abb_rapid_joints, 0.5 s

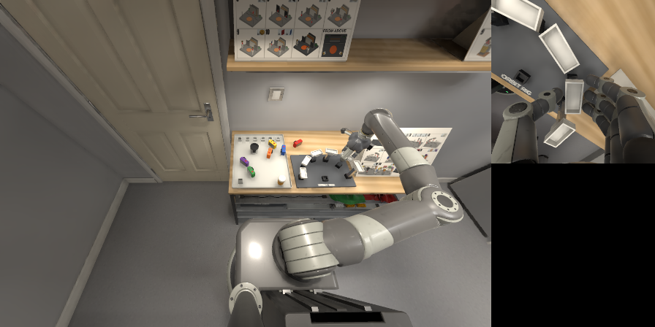R joints 81 90 88 81 121 -104 -98, 559 -427 126, 3 -3 -100, 65 -76 4, 39, tips 0 -31 175, 30 30 178, 0 31 178, -30 30 178. Torso joints 873. Base. Camera 10 156 889, 55 -1 -84, -1 -100 0
MoveAbsJ [81.1,90.1,87.9,80.6,121.3,-104.3,-97.9], vmax, fine, tool0;
g_MoveTo 38.6;
Set_thumb [0.0,-31.1,175.4];
Set_index [30.3,30.4,178.2];
Set_middle [0.0,30.8,177.6];
Set_ring [-30.3,30.4,178.0];
Set_torso [873.1];
Set_base [0.0,0.0,0.0];

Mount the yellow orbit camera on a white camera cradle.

MoveAbsJ [80.7,87.4,88.1,81.5,124.3,-105.2,-96.3], vmax, fine, tool0;
g_MoveTo 42.3;
Set_thumb [0.0,-33.2,175.7];
Set_index [30.3,31.9,178.1];
Set_middle [0.0,32.7,177.5];
Set_ring [-30.3,31.9,177.9];
